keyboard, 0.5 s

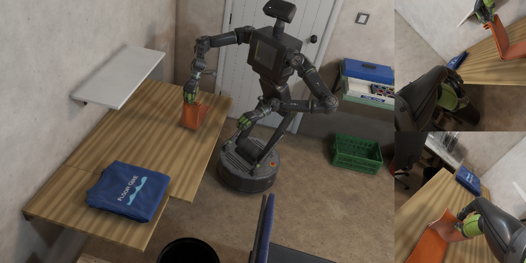R 48 1122 1582, -3 100 -7, -37 -8 -93, 2, tips 15 37 124, 22 53 126, 9 55 127, -13 48 122, -27 49 110. L 344 1188 1452, -40 90 -17, 83 44 35, 36, tips 15 -21 124, 21 -72 125, 4 -72 125, -12 -73 122, -28 -75 109. Base. Camera 1327, 5 65 76, 100 -7 0

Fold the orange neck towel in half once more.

R> a3 f1 s4 x2 L> x1 B -5 -4 0.2
